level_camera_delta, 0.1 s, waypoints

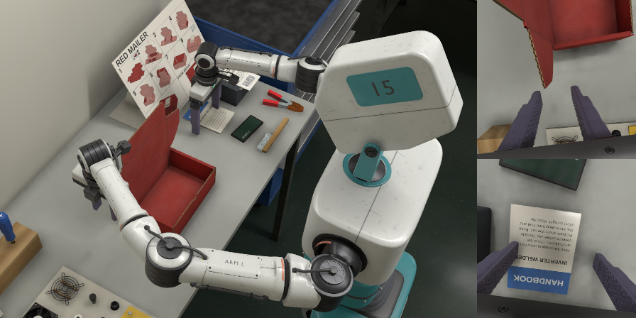R -19 1458 1340, 0 100 0, -46 1 -89, 116. L -255 1323 890, -3 99 13, 88 9 -47, 45. Base. Camera 1477, 4 78 63, 100 -6 0

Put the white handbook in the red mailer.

R504488508500500501506 L500500500500501500500 B500500499
